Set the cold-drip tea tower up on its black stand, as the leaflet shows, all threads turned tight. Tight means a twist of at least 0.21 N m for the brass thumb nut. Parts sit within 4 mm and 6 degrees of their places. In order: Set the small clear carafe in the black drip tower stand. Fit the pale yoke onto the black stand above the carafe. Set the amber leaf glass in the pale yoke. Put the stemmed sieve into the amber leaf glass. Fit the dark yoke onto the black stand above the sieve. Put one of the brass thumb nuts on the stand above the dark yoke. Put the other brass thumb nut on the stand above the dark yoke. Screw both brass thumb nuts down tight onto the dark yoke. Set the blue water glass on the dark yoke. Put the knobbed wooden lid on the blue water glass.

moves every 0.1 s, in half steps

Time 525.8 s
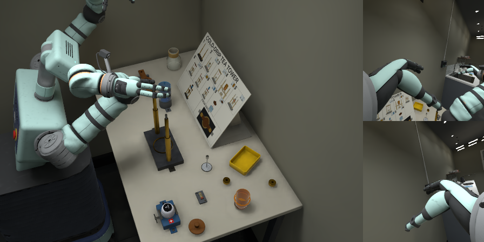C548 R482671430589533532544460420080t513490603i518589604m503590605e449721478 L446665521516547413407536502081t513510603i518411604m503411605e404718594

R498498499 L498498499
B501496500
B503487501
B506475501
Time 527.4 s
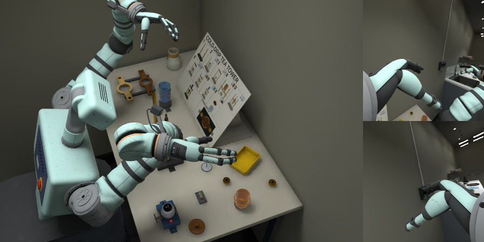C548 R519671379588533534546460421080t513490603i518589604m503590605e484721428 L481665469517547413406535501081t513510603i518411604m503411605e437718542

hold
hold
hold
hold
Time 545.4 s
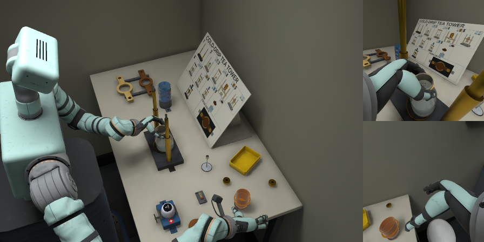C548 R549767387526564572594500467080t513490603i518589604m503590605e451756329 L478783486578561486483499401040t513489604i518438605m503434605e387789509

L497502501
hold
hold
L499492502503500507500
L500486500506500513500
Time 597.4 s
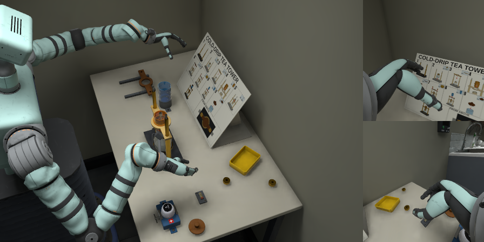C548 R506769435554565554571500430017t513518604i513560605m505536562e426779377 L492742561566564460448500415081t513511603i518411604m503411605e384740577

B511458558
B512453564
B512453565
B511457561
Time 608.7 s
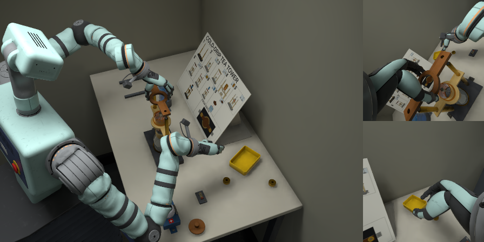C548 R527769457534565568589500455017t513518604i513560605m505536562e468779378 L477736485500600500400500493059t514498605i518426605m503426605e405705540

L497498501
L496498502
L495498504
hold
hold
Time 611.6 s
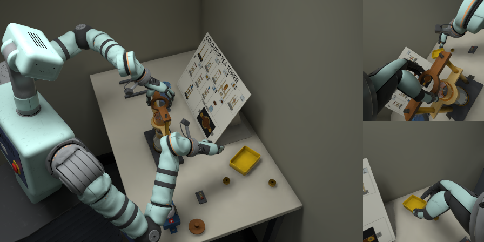C548 R527769457534565568589500455017t513518604i513560605m505536562e468779378 L477743485500600501400500494059t514498605i518426605m503426605e406710540

Rt500489502i500512501m499505521
Rt500478501i503522500m498525538
Rt500477499i504521499m497545538
Rt500484498i504514498m498543523
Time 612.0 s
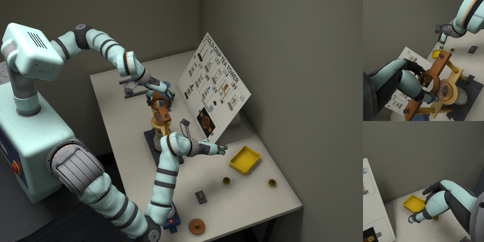C548 R527769457534565568589500455057t513499606i515581606m503556599e468779378 L477743485500600501400500494059t514498605i518426605m503426605e406710540

Rt500491497i503507498m501528506
Rt500495499i501504499m501513500
Rm501509499
hold
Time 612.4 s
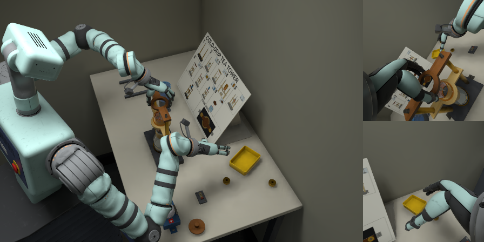C548 R527769457534565568589500455080t513490603i517587605m503586605e468779378 L477743485500600501400500494059t514498605i518426605m503426605e406710540

Lt500470496
Rm500501500
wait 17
Lt502470496
hold
hold
hold
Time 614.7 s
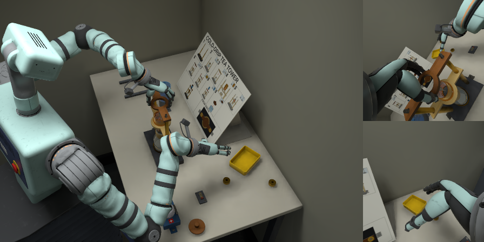C548 R527769457534565568589500455080t513489603i517588604m503590605e468779378 L477743485500600501400500494059t513498604i518426605m503426605e406710540

R509502496496498500500t500509501i500496501m500496500 Lt501480499i499513499m500507499
R523508493490494501500t500514501i500490501m500490500 Lt500495500i500503500m500502500
R544518487482490503500t500516501i500488500m500488500 Lt500501500i500499500m500499500
R564528482473486502500t500511500m500488500 Lt500501500i500499500m500498500
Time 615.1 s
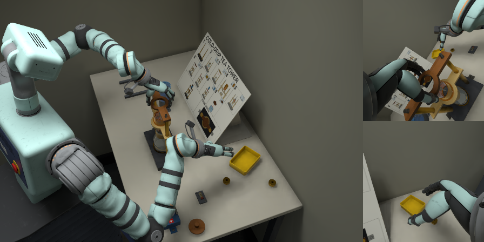C548 R533772456531570564591498459065t513502604i517578606m504581605e471776376 L477743485500600501400500494062t513499604i518425605m503425605e406710540

R573530478469484504500i501492499m500490500e548450481 Lt500501500i500498500m500498500
R576530477469484504500i500496500m500495500e549448491 L497494501t500501500i500498500m500497500
R575530479468484506500t500503500i500498500m500500501e547452501 L496482500t500505500i500492500m500494500
R576530482468484506500t500501500i500499500m500498500e544456514 L494468501t500510499i500491500m500489500
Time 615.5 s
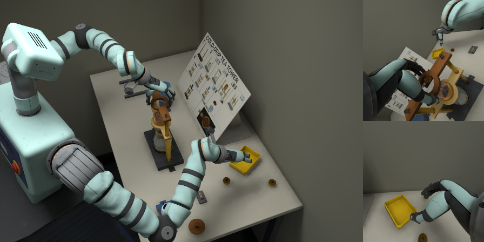C548 R550781451521585549596493471052t513508604i518572605m504573605e481765373 L477742485500600501400500494068t513502604i518422605m503421605e405709540

R574530481468484506500i500499500e542458524 L491460513493494496500t500508499
R571528481468484506500e539460532 L490460527487486491500i499495500
R567526484467484507500 L485480538480482490500
R563526483469484508500 L484502544476478489500
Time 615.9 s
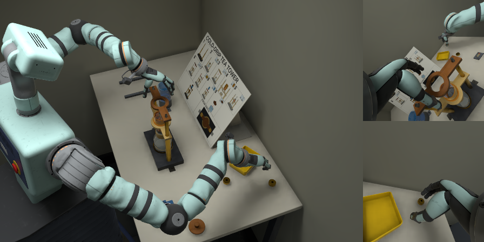C548 R566788447512595529599492485050t513508604i518571605m504571605e490756380 L476735490505600492401504485081t513510603i518413605m503412605e400707544

R560524484469484508500 L482518548474476488500t500499500
R556522483469484508500 L479526548475476487500
R546518487473486509500 L475530550475478487500
R535514489479488508500 L468534553474478488500
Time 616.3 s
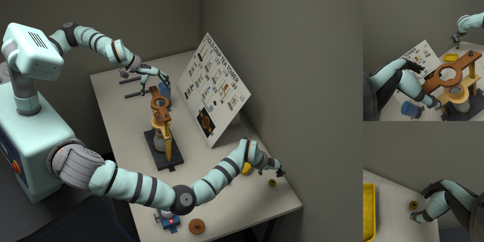C548 R578794442502600508600498498050t513508604i518571605m504571605e495749392 L472741500518595475406509466081t513509603i517412605m503412605e388717553

R524508492483492504500 L462540559474476488500
R512502496490494501500 L456548562477476488500
R503498499 L449552565477478488500
L445556567474478488500
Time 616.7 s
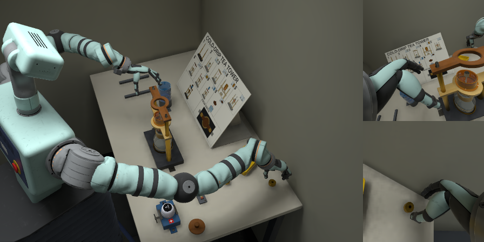C548 R582796441500600500600500503050t513508604i518571605m504571605e497746398 L464751513532587462415509449081t513509603i517412605m503412605e368730559

L445558572474476488500
L445558572477476488500
L449554569477476488500
L454550565477478488500
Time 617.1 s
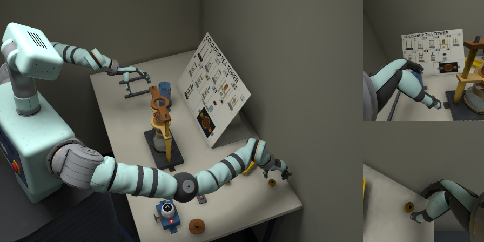C548 R582796441500600500600500503050t513508604i518571605m504571605e497746398 L452763529547575454426506433081t513509603i517412605m503412605e344739558

L461542558479480489500
L469532549482484491500
L480522532489488495500
L486514517494492498500
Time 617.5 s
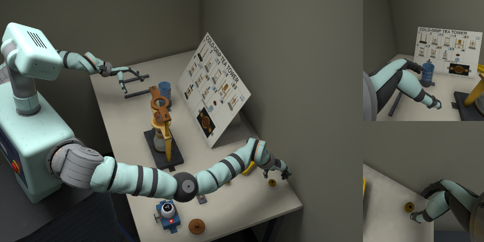C548 R582796441500600500600500503050t513508604i518571605m504571605e497746398 L446771539558565451435501424081t513509603i517412605m503412605e332743555

L493504507497496498500
hold
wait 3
R497496498
L499496497
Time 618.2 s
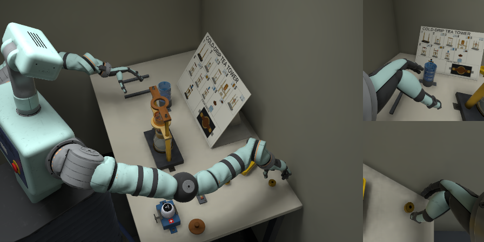C548 R582796441500600500600500503050t513508604i518571605m504571605e497746398 L445772540559564451436500423081t513509603i517412605m503412605e331744554

R497496498
L499498497
hold
hold
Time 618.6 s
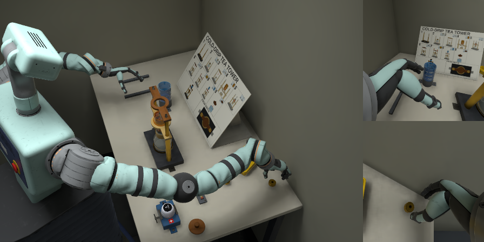C548 R582796441500600500600500503050t513508604i518571605m504571605e497746398 L446772540559564451436500423081t513509603i517412605m503412605e331744554

hold
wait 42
R497512498t500505500i500495500m500496500
R497530501m500495500
R497540501t500505500i500495500m500495500
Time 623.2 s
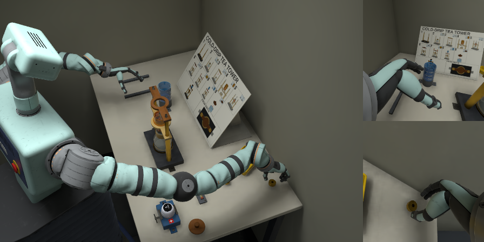C548 R582801441500600500600500503042t513512604i518567605m504567605e496747400 L445772540559564451436500423081t513509603i517412605m503412605e331744554

R497540501t500504500i500495500m500495500
R497528501t500504500i500495500m500495500
R497516501t500504500i500495500m500495500
Rt500504500i500495500m500495500
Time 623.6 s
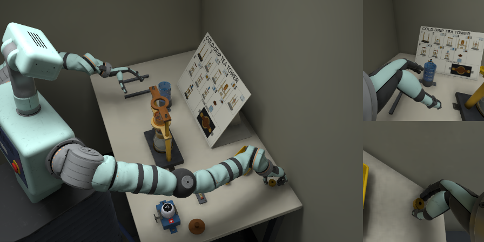C548 R582807442500600500600500503032t513516604i518561605m504561605e496748403 L446772540559564451436500423081t513509603i517412605m503412605e331744554

R497498498t500504500i500495500m500495500
Rt500504500i500495500m500495500
Rt500504500i500495500m500495500
Rt499504500i500495500m500495500
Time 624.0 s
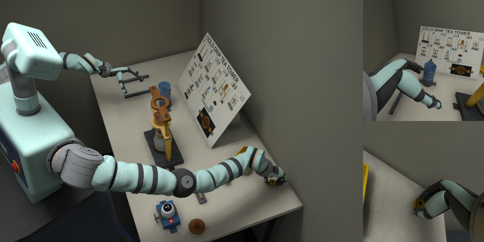C548 R582807441500600500600500503024t513520605i518557606m504556605e496748404 L446772540559564451436500423081t513509603i517412605m503412605e331744554

Rt499499500i500501500m500495500
Rt500502500i500498500m500499500
Rt501510498i500494498m500499499
Rt502517496i500489497m500497498
Rt501515496i500491497
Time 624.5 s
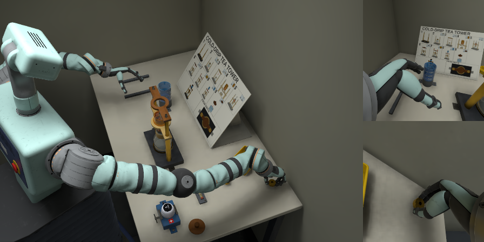C548 R582807441500600500600500503022t513520605i518555605m504554605e496748404 L446772540559564451436500423081t513509603i517412605m503412605e331744554

Rt501515496i499490497m500495498
hold
Ri499489497
Rt502515496
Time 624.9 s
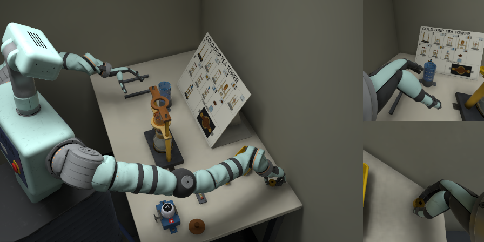C548 R582807441500600500600500503020t513521604i518555605m503554605e496748404 L446772540559564451436500423081t513509603i517412605m503412605e331744554

Rt502516496
Ri500488497
hold
Rt502517495i499488496
hold
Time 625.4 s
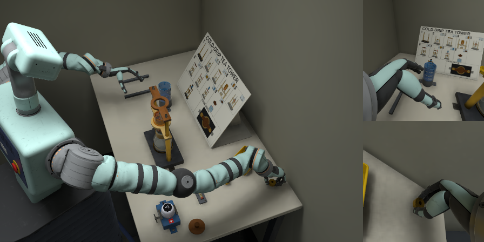C548 R582807441500600500600500503020t513521604i518555606m503553605e496748404 L446772540559564451436500423081t513509603i517412605m503412605e331744554

Ri499487496
Rt502518495
hold
Rm500495498
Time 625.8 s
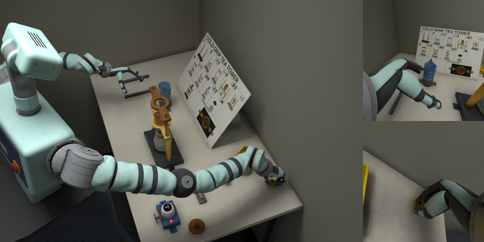C548 R582807441500600500600500503020t513521604i518555606m503553605e496748404 L446772540559564451436500423081t513509603i517412605m503412605e331744554

Rt502519494i499486495
hold
hold
hold
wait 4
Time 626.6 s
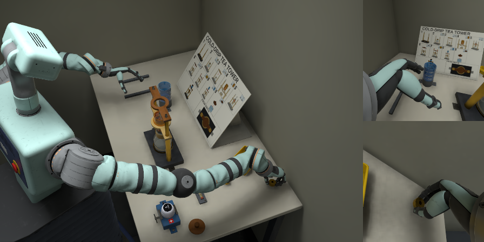C548 R582807441500600500600500503020t513522604i519555606m503553605e496748404 L446772540559564451436500423081t513509603i517412605m503412605e331744554

R497482498
R494464501
R474444512500490500500
R451430525500480500500
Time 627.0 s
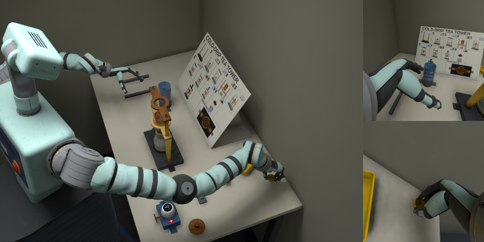C548 R580801443500600500600500506020t513522604i519555606m503553605e496749398 L446772540559564451436500423081t513509603i517412605m503412605e331744554

R431430534500472500500e497504441
R421434542500468500500
R416438546501464503500
R417442549501464503500
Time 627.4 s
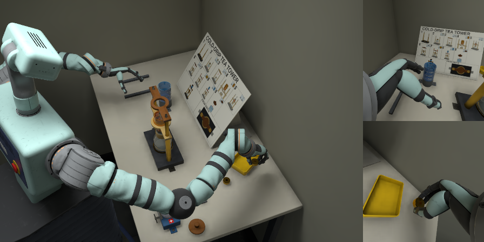C548 R562786453501600500595499532020t513522604i519555606m503553605e495749386 L445772540559564451436500423081t513509603i517412605m503412605e331744554

R417442549501464503500
R418440547499464502500
R419436548502464501500
R421436549502464501500
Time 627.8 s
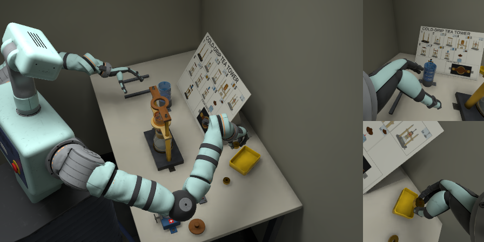C548 R545773463501600500583499556020t513522604i519555606m503553605e495748384 L446772540559564451436500423081t513509603i517412605m503412605e331744554

R421436549499464502500
R421434549501464503500t503519494i498485495m501495499
R421434549501464503500
R424432549501464503500
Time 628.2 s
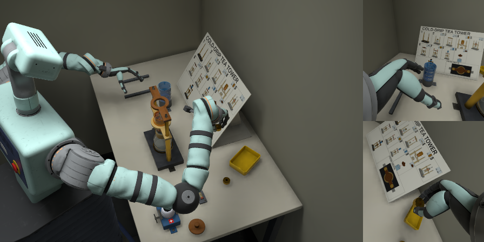C548 R528760474501600500565500576020t513522604i517555605m503553605e498743387 L446772540559564451436500423081t513509603i517412605m503412605e331744554

R423432550502464501500
R421434549500464500500
R419436548499464502500
R419438548501466503500
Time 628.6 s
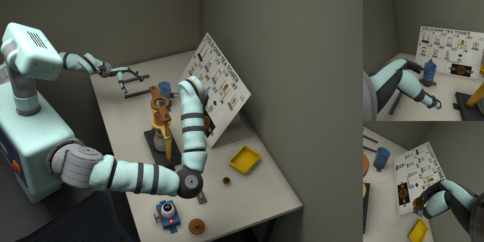C548 R511746484501600500543500590020t514522604i517555605m503553605e500736396 L446772540559564451436500423081t513509603i517412605m503412605e331744554

R418440547502466501500
R413444547502466501500e502474560
R408450543502468501500e498478563
R407456542500470500500e495476563
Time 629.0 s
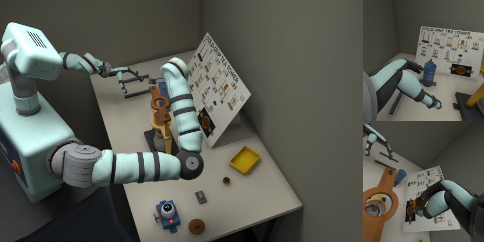C548 R492736494501600500520500598020t514522604i517555605m503553605e501730408 L445772540559564451436500423081t513509603i517412605m503412605e331744554

R403464540499472502500e492478564
R405472537501474503500
R416482532502478501500
R433494524502482501500
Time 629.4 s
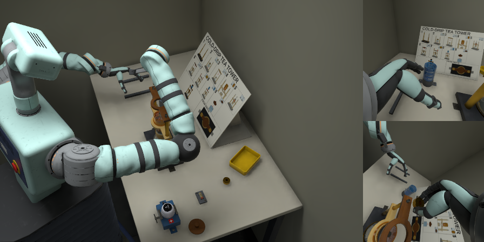C548 R473731502501600500502500600020t514522604i517555605m503553605e499725421 L445772540559564451436500423081t513509603i517412605m503412605e331744554

R462508511
R488516500
R500512496t500519494
hold
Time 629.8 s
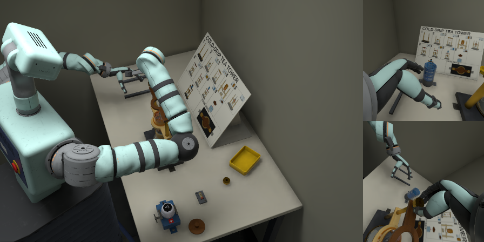C548 R470734503500600500500500600020t514522604i517555605m503553605e498727423 L445772540559564451436500423081t513509603i517412605m503412605e331744554

hold
hold
hold
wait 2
R502498497
